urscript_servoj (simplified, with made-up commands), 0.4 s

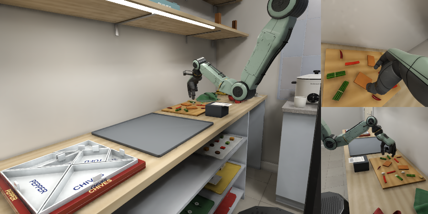R joints 16 20 102 -17 -88 24, 650 -203 106, 1 -1 -100, 72 -70 1, 36, tips 19 18 149, 20 94 150, 8 52 89, -13 48 79. Torso joints 658. Base. Camera -51 997 333, 63 -75 -21, -77 -63 -4
servoj([0.2706, 0.3502, 1.7857, -0.2966, -1.5431, 0.4192])
rq_move(174)
set_thumb([0.019, 0.018, 0.149])
set_index([0.020, 0.094, 0.150])
set_middle([0.008, 0.052, 0.089])
set_ring([-0.013, 0.048, 0.079])
set_torso([0.658])
set_base([0.000, 0.000, 0.0000])

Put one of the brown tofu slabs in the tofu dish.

servoj([0.2706, 0.3564, 1.7941, -0.2966, -1.5574, 0.4148])
set_thumb([0.020, 0.018, 0.148])
set_middle([0.008, 0.052, 0.090])
set_ring([-0.013, 0.049, 0.079])
set_torso([0.616])
